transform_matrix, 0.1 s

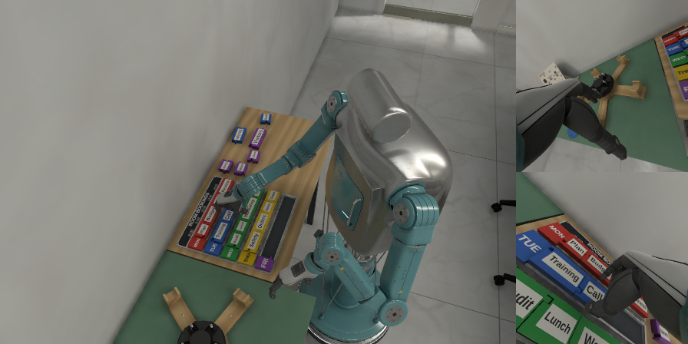R 501 -223 47, 0 1 -100, 81 -59 0, 34, tips 15 13 124, 15 81 125, 7 43 74. L 402 237 227, 0 0 -100, -100 0 0, 96, tips 15 12 123, 21 -106 124, 4 -106 125. Base. Camera 655 804 1450, -18 -64 -75, -96 29 -2
right matrix: 0.590 0.807 0.001 0.501 0.807 -0.590 0.009 -0.223 0.008 -0.005 -1.000 0.047; gripper: 0.034; thumb: 0.015 0.013 0.124; index: 0.015 0.081 0.125; middle: 0.007 0.043 0.074
left matrix: 0.000 -1.000 0.000 0.402 -1.000 0.000 0.000 0.237 0.000 0.000 -1.000 0.227; gripper: 0.096; thumb: 0.015 0.012 0.123; index: 0.021 -0.106 0.124; middle: 0.004 -0.106 0.125
base: 0.000 0.000 0.000

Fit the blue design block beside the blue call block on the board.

right matrix: 0.590 0.807 0.002 0.493 0.807 -0.590 0.008 -0.243 0.007 -0.003 -1.000 0.060; middle: 0.007 0.044 0.073
left matrix: 0.000 -1.000 0.000 0.402 -1.000 0.000 0.000 0.238 0.000 0.000 -1.000 0.227
